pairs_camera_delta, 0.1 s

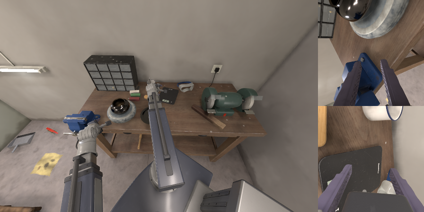R 8 -142 963, 25 -10 96, 29 -94 -17, 68. L -394 111 729, -28 -10 96, 43 88 21, 34. Camera 1602, 0 -68 -74

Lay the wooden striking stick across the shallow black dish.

R: position x=+33 y=+23 z=-10 rotation rx=-6.3 ry=+8.2 rz=-2.8 | L: position x=+0 y=+0 z=+0
